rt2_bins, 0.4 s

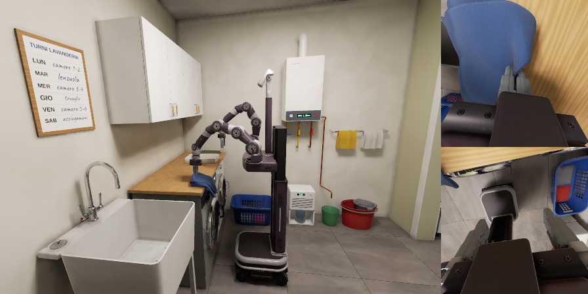R 352 -228 1123, 1 0 -100, 1 -100 0, 94. L 538 121 952, 5 17 -98, 100 0 5, 7. Base. Camera 70 1630 1484, 16 -97 -19, -99 -16 -3

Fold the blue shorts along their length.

0 128 128 128 128 128 128 0 144 128 123 128 129 128 242 128 128 128
